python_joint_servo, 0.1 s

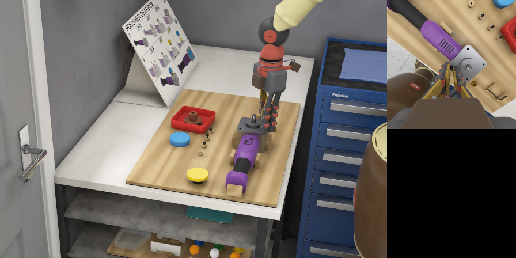R joints 8 1 36 109 0 35 -48, 468 -59 95, 0 0 -100, 65 -76 0, 7. Torso joints 258. Base. Camera 385 1549 943, 15 -87 -48, -98 -19 2
arm.servo_j([0.135, 0.010, 0.621, 1.900, -0.004, 0.611, -0.843])
arm.gripper.move(0.007)
torso.move(0.258)
base.move(0.000, 0.000, 0.000)

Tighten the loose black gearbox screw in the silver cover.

arm.servo_j([0.133, 0.004, 0.622, 1.906, 0.007, 0.605, -0.352])
arm.gripper.move(0.000)
